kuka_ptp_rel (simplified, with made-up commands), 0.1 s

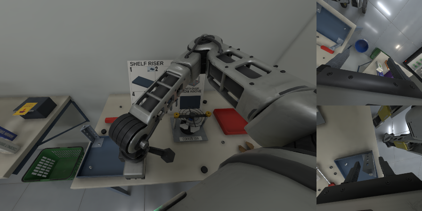R joints 92 17 -107 132 -100 76 -129, 235 -29 100, 0 1 -100, -91 41 0, 55. L joints 108 73 -82 109 103 -111 39, 369 350 310, 0 0 -100, 0 100 0, 110. Torso joints 482. Base. Head -26 46. Camera 113 -35 496, 63 -30 -72, -44 -90 0

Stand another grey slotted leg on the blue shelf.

R: PTP_REL {A1 0.78, A2 0.18, A3 1.03, A4 0.34, A5 1.37, A6 0.46, A7 -0.12}
